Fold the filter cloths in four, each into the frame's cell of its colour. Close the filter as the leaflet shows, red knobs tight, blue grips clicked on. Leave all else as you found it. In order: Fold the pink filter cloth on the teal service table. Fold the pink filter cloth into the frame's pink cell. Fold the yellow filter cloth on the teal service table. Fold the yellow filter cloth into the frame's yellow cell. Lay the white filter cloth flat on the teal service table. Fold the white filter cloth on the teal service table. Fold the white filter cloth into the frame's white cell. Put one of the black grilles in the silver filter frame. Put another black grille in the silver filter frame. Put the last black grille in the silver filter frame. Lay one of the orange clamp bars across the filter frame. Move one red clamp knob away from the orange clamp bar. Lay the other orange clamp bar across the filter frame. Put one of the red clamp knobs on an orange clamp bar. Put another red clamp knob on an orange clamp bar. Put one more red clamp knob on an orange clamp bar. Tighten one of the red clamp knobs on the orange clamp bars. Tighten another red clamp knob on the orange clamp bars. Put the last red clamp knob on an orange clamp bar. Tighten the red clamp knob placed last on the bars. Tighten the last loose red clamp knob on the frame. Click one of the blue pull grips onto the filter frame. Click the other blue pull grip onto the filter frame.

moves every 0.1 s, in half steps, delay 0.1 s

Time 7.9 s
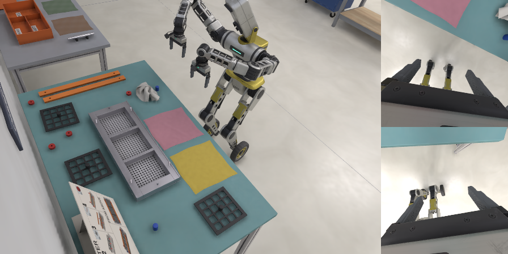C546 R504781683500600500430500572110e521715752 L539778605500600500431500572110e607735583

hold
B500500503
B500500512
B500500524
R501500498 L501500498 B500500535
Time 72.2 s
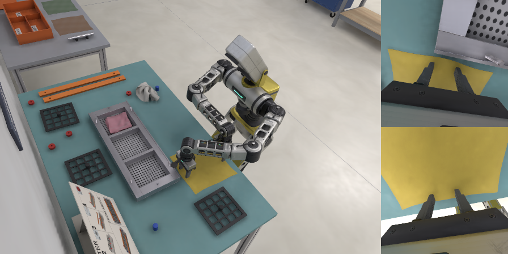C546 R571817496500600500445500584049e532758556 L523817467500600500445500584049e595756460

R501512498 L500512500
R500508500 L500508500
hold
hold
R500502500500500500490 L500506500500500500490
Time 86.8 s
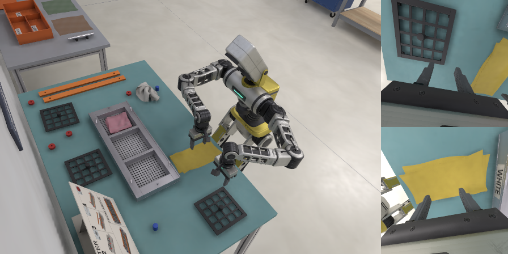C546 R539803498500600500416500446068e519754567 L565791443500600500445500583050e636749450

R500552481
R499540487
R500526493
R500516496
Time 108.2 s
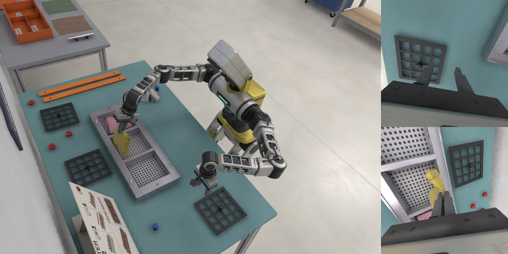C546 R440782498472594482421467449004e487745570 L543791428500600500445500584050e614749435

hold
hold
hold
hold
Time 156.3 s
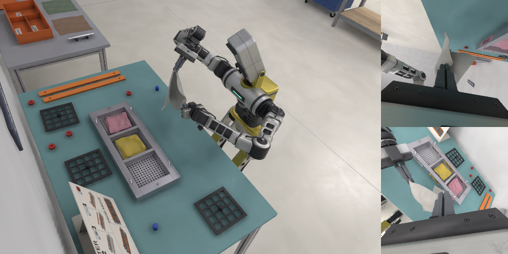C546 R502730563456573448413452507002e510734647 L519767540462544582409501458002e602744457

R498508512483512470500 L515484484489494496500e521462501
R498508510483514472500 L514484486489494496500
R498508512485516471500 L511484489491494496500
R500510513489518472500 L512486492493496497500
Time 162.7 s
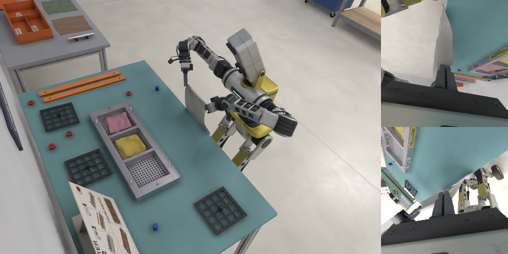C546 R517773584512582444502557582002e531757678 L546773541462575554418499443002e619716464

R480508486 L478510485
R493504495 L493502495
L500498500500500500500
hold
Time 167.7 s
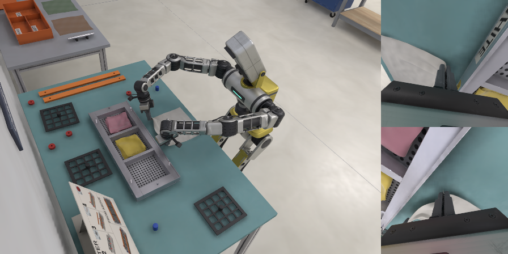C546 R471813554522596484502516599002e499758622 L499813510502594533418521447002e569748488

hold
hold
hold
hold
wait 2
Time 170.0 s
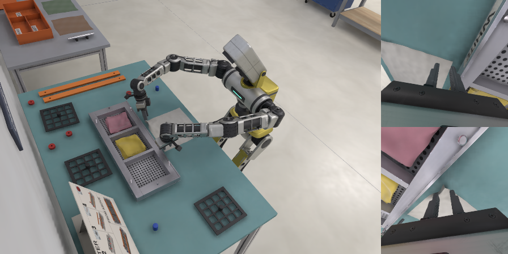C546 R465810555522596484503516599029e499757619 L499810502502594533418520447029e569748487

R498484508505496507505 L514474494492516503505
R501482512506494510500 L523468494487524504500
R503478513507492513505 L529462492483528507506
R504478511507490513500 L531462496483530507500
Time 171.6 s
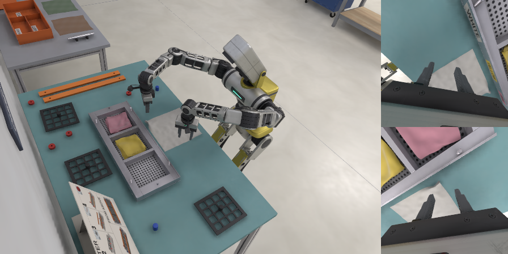C546 R466796558500600500469500595049e500747621 L524794508499600500404499529050e588723477

R505492489500482500500 L543500530500536500500e516486495
R508494488500482500500 L544498533500536500500
R508494488500482500500 L543500535501536498500
R509496487500482500500 L544500538501536498500
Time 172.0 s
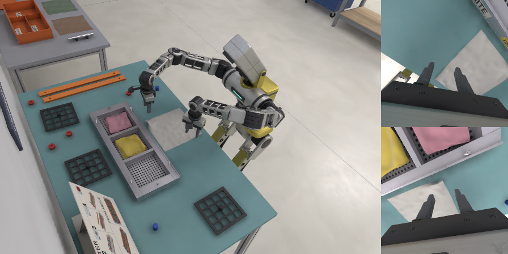C546 R468794556500600500456500590049e500746620 L533794515500600500416500554050e591721475

R509498487500482500500 L544500538500534500500
R507500490500486500500 L535500529500526500500
R504500491500492500500 L523500521500518500500
R503500495500496500500 L511500510
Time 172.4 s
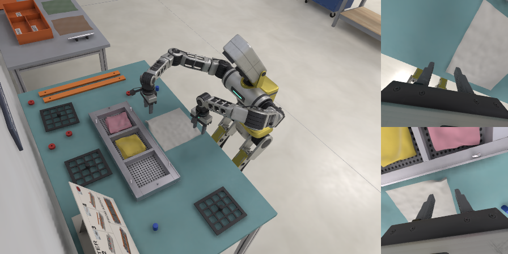C546 R469794554500600500446500584049e500746618 L542794522500600500430500571050e593720475

hold
L502500501501500498500
hold
L498502504
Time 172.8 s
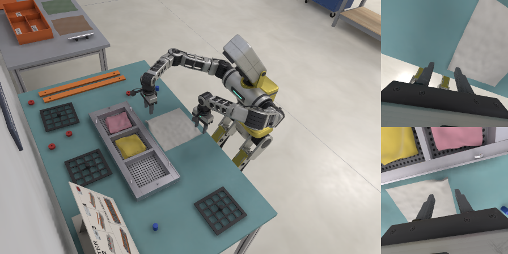C546 R469794553500600500445500584049e500746618 L543794523500600500432500573050e593720475

R504502491 L495502520500504500500
R511504479 L491504540500506500500
R516508468 L486508558500508500500e464496540
R518514464 L482514567500512500500e457498550
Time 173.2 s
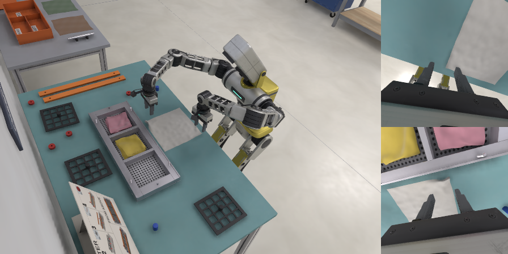C546 R471795550500600500445500584049e500747615 L541795529500600500434500575050e587720480

R519520462 L481520569500512500500
R519524462e501502471 L480524566500512500500
R519528462 L478528563502512501500
R521530463 L477530560502512501500
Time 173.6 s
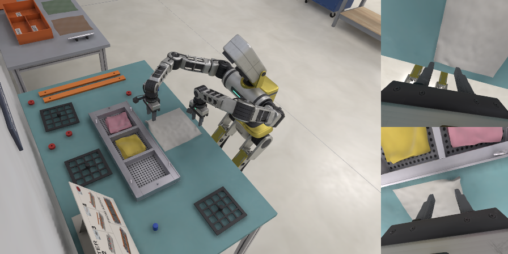C546 R475799542500600500445500584049e500748609 L537799544501600500441501581050e577722491

R520534465 L477534555499508502500
R519538467 L475538550499504502500
R519546467 L475546546
R518550469 L477550542
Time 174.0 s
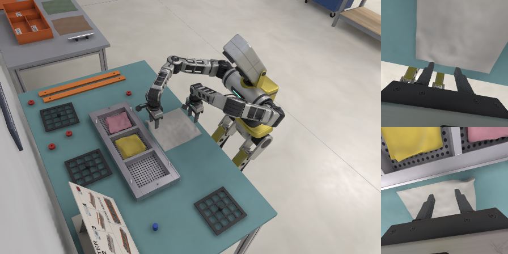C546 R479807534500600500445500584049e500752602 L532807555500600500445500584050e569728501

R513542478 L483542534
R510530485 L487530521
R504520491 L494520508
R502516496 L499514502
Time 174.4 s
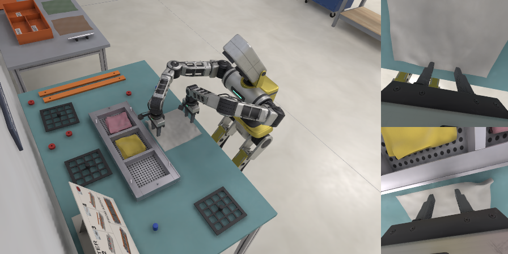C546 R482815530500600500445500584049e501756599 L528815561500600500445500584050e566733506

R500514500 L500512500
R499512502 L500514500
R500512500 L500514500
R500512500 L500512500
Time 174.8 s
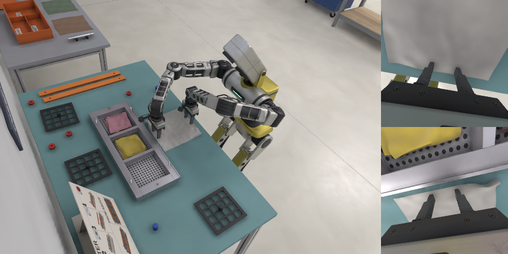C546 R482818530500600500445500584049e501757599 L528818562500600500445500584050e565735507

R500508500
hold
hold
R500508500501500498490 L500508500501500498490
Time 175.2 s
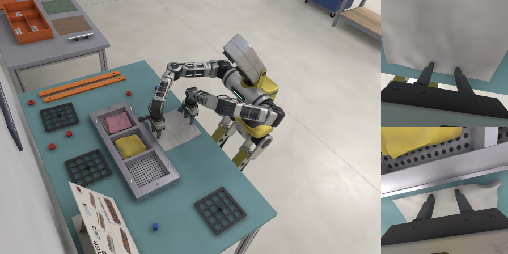C546 R482819530499600500445500584049e501757599 L528818562500600500445500584050e565735507

R500508500501500498490 L500508500501500498490
L501506498500500500503
R499508502500500500503
R499508502500500500495 L501508498500500500490
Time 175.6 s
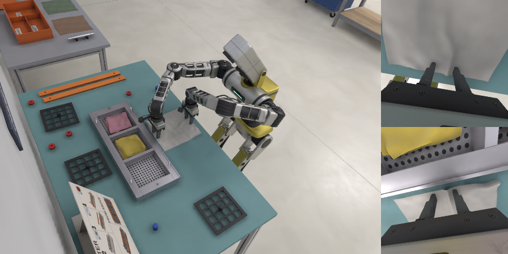C546 R482819529499600499445500584042e501757599 L528818562500600500445500584043e565735506

L500508500500500500490
hold
L500508500500500500503
R499508502501500498490 L500508500500500500494
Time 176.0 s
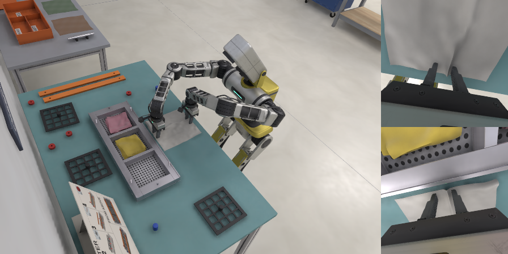C546 R482819530499600499445500584035e501757599 L528818562499600500445499584036e565735507

L501508498501500498490
R502508501501500498504 Le500498504
Re501494498
R499508502501500498490 L501506498498500499494
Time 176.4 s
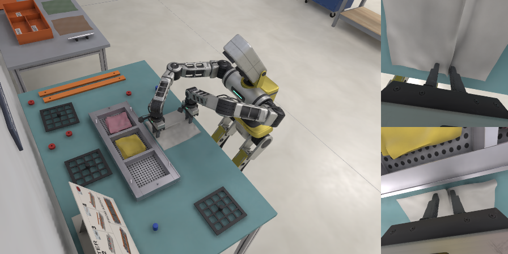C546 R482819530500600499445500584029e501757599 L528819562500600500445500583026e565734507

R499508502501500498490
hold
R502508501500500500503
R502508501500500500494 L498508499500502500491
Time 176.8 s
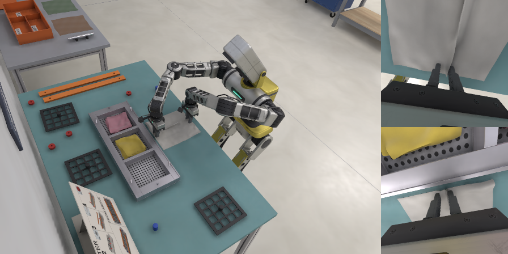C546 R482819529500600499445500584022e501756599 L528818562500600500445500583020e565734507

R499508502501500498490
L501506498500500500500
hold
L500508500500500500503
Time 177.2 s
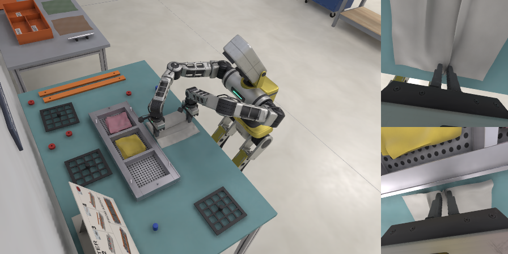C546 R482819530500600499445501584013e501756599 L528818562500600500445500584012e565734507

R500508500500500500495 L500508500500500500496
hold
hold
hold
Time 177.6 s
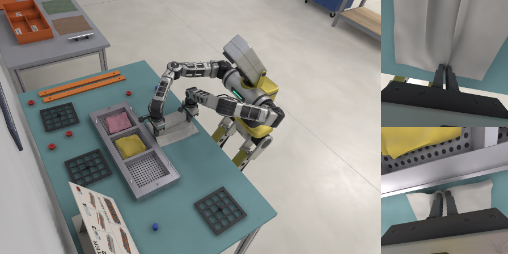C546 R482819530500600499445500584010e501756599 L528818562499600500445499584007e565734507

R499508502501500498495 L501508498498500499495
R499508502501500498495
hold
L501508498501500498500
hold
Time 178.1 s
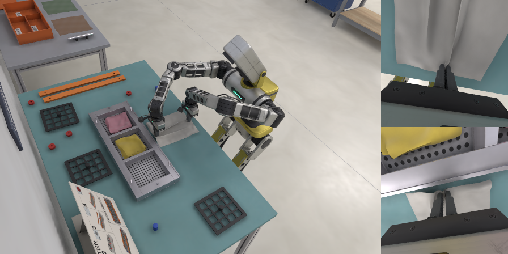C546 R482819530500600499445501584007e501756599 L528818562499600500445500584002e565734507

hold
R499498502 L500498500
R498488504 L501488503
R497476505e500480504 L500474504e501480503
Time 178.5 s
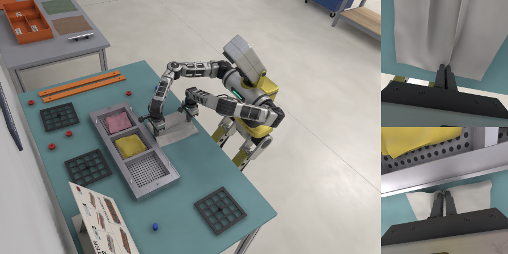C546 R482818530501600500445501584003e501756599 L528818562500600500445500584002e565734507

R497466505 L500466504
R497462505 L498464504
R499464506 L498466504
R499462506 L497462505
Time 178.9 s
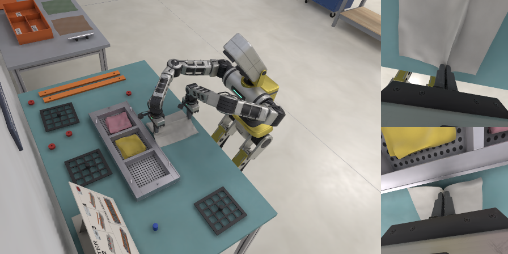C546 R481811531500600500445501584003e501751601 L528811563500600500445500584002e566730507

R499464506 L499462506
R496464507 L500464504
R497464505 L500466504
R499464506 L499464506
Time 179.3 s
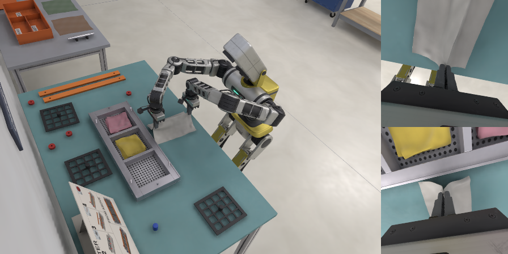C546 R481803532500600500445501584003e501748602 L528803564500600500445500584002e568727507

R499464506 L497464505
R499464506 L499464506
R497462505 L500464504
R497464505 L498464504
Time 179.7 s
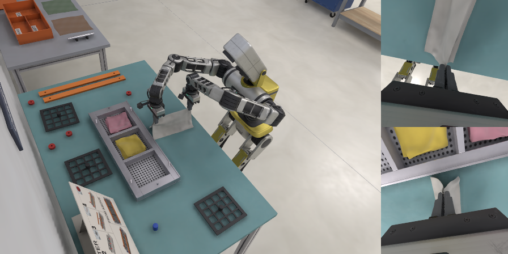C546 R481795534501600500445501584003e501745603 L527795565500600500445500584002e569724508

R497466505e505478503 L498466504
R497474505 L500474504
R500482504 L501484503e505488507
R500492500 L499492502
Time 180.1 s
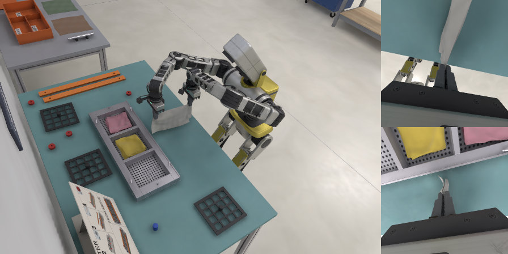C546 R480788535500600500446501584003e502741603 L527788566500600500445500584002e570721509

R500498500
hold
hold
hold
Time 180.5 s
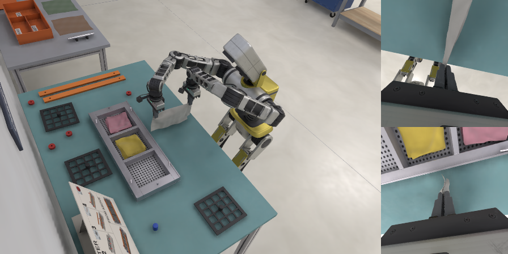C546 R480788535501600500445501584003e502741603 L527788566500600500445500584002e570721509

hold
hold
hold
hold
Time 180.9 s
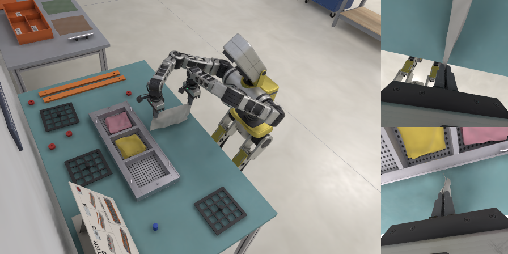C546 R480788535501600500445501584003e502741603 L527788566500600500445500584002e570721509

hold
hold
hold
hold
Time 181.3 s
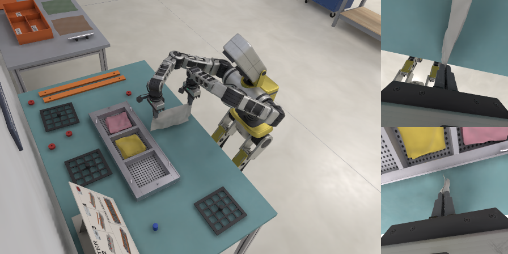C546 R480788535501600500446501584003e502741603 L527788566500600500445500584002e570721509

R504504493503500504500 L503504495504500502500
R508510488506500505500 L508510488504500504500
R512514481508498506500 L512514481508500506500
R513518479511500505500 L513516479511500505500
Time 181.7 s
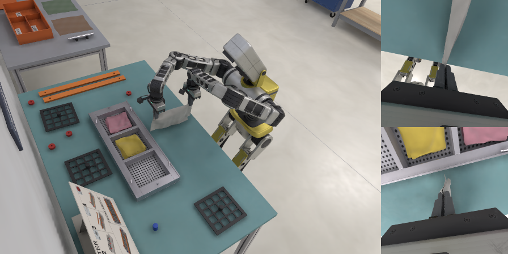C546 R482789533498600503445497584003e503741600 L528789564498600503445497584002e572721505

R515520479513500506500 L513518478511500505500
R515520479512500508500 L515520479510500507500
R513518479510500507500 L515520479512500508500
R513520479510500507500 L515520479511500505500
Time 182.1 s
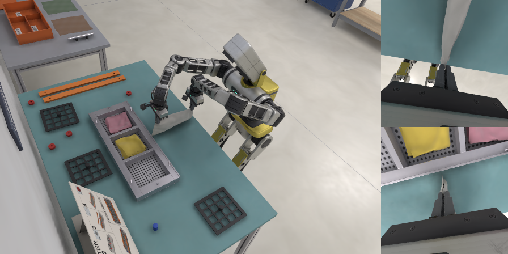C546 R485793529493599511446487583003e505742592 L531793560493599511446487583002e575722494

R513522478510500507500 L513522478511500505500
R514522480510500507500 L513522479510500507500
R514522480510500507500 L513522482510500507500
R513522479510500507500 L513522482511500505500
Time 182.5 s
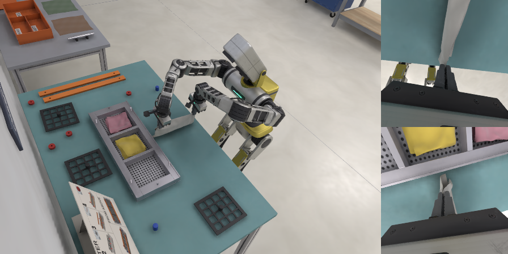C546 R488798524488598518447478582003e508744584 L534798555488598518447478582002e579724486

R513522479510500507500 L513522479511500505500
R514522480510500507500 L513522479510500507500
R514522480510500507500 L513522479510500507500
R513522479508500506500 L513522479510500507500e522508469
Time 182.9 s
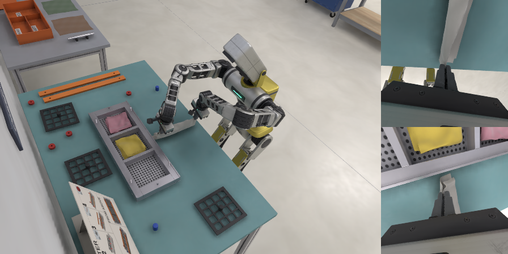C546 R491803520483595526448469580003e512746576 L537803551483595526448469580002e583727478

R513522479509500504500 L514522480509500504500
R513522479507500504500 L514522480507500504500
R513522479506500505500 L513522479506500505500
R513522479506500505500 L513522479506500505500
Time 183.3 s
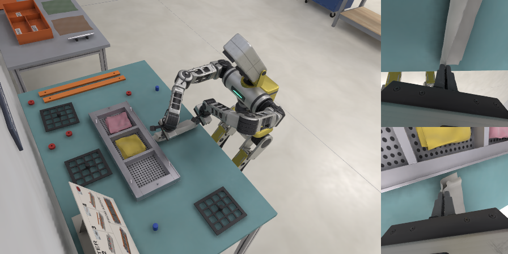C546 R493808515480593531449463578003e517750568 L540808546480593532449462577002e587730472

R515522479507498504500 L514520480507500504500
R515522479506498505500 L515522479507500504500
R515522479506500505500 L513522478506500505500
R513520479506500505500 L513522479506500505500
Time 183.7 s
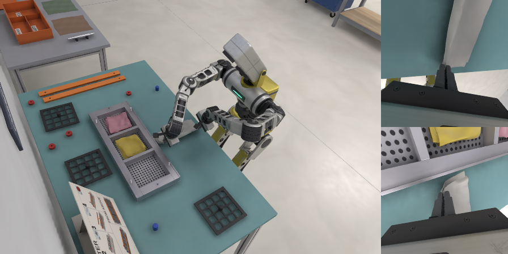C546 R496812511476590536450457575003e524755560 L543812542476590536451457575002e592733466

R510514485505500503500 L510516485505500503500
R507510490504500502500 L507510490
L503504495502500501500
R501502498
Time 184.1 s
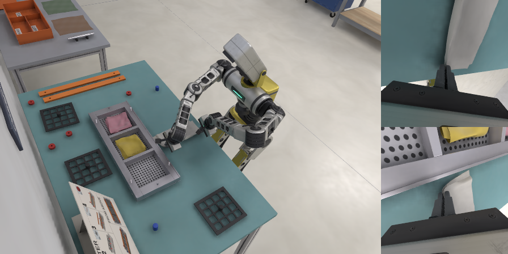C546 R498815508474588539451453574003e530758556 L545815539475588539452453574002e595736463

hold
hold
hold
hold
R498500499
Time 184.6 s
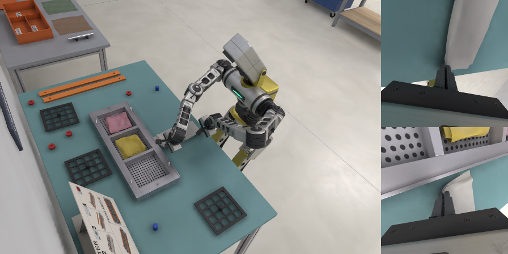C546 R498815508474588539451453574003e530758556 L545815539474588539452453574002e595736463

hold
R500502500
hold
hold
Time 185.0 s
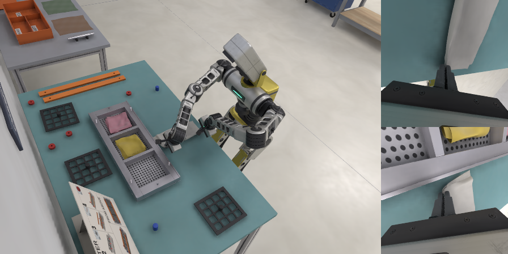C546 R498815508474588539451453574003e530758556 L545815539474588539452453574002e595736463

hold
R501500498500500500506 L501500498498500499510
R502500496498500499513 L501500498498500499513
R502500496 L501500498498500499500
R502498496498500499511 L502500496498500499512
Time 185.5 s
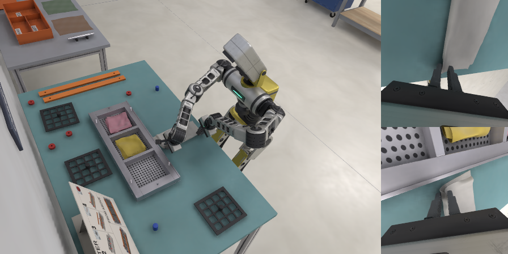C546 R498816507475589538451454574016e530758555 L545815538475589539451454574015e595736463

R507496490495500497500 L507496490495500497500
R511492483490500493500 L512492481490500493500
R511488483488500492500 L511490483488500492500
R509486487488500492500 L509486487488500492500
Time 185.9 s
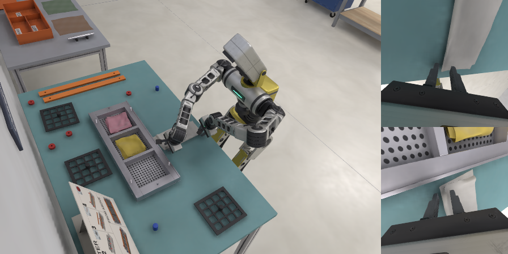C546 R500814505478591534450460576027e530757556 L547814536478591534450460576027e596733463

R508484488488500492500 L507482490488500492500
R504480491488500492503 L507480490488500492503e496474516
R504476491488500492500 L504478491488500492500e498470517
R501474498488500492500e478474522 L504476493488500492500e495474518
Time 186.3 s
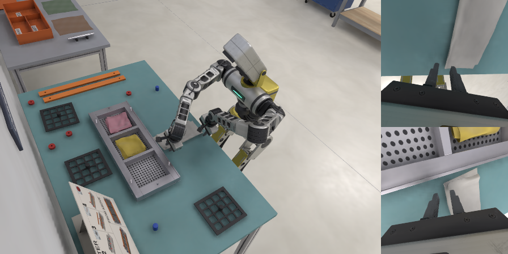C546 R501810502483595526448469579030e526753559 L548810533483595526448469579030e596728466

R492476516490500493500 L507476490490494493500e504476511
R477478538491502496503 L509478487492486494504e509480504
R466474554489500495500 L510478480493478492500e513480504
R460468567488500492500 L509474478492474489503
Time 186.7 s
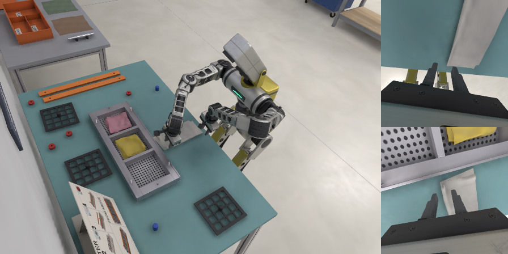C546 R499805507487597518447478582033e515747571 L550805531487597518441478577034e598723468

R459468573489500490500 L509472478490472488500
R460470571489500490504 L508474479489472490503
R463472569488500492500 L505478482489472490500
R467474566488500492500e472486582 L502480483490472488504
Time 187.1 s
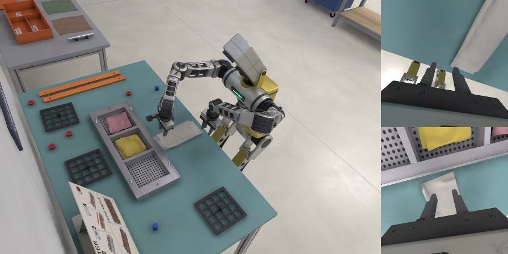C546 R490798523494599509445489583037e505745591 L552800526492599509424488564040e599718470

R468480564490500493500 L500484487490472488500
R469484561490500493504 L497490487491472491503
R472490560492500494500 L496496491493470492500
R475494559496500496500 L492498494496468494503
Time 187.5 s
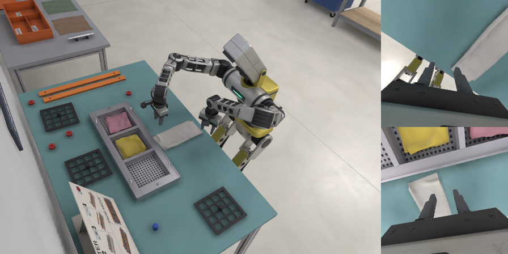C546 R483794536499600501445499583041e501744607 L552797523498600501412498547047e598715474

R478496558 L487500496498466499500e495488515
R478496558 L483500498500466500503e494488517
R481496560 L480500499500466500500
R484496559500500500503 L476500499500466500503
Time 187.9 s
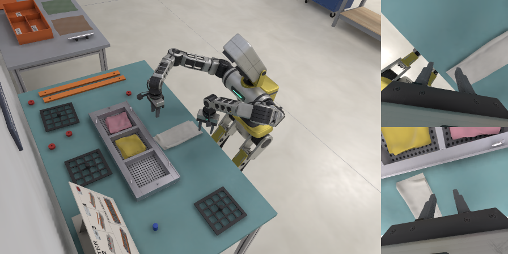C546 R478793549500600500445500583041e500745619 L549796523500600500403500523053e596713477

R486496558 L470500501500468500500
R488496559500500500504e506496550 L468500502500468500503
R491496558 L466500505500466500500
R494496557 L462500508499466502503
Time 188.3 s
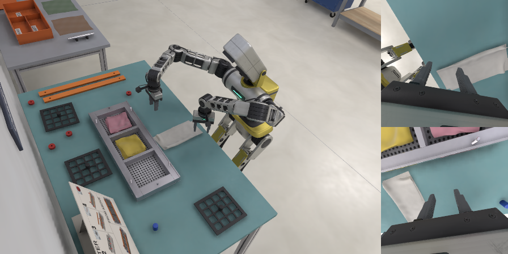C546 R475792562500600499445501583045e501745631 L542796523501600500400501498059e592712481

R495498558 L458500508499466502500
R498498557503500499503 L453500508500466500503
R502498555 L451500509500466500500
R504500554500500500500 L447500512500466500503
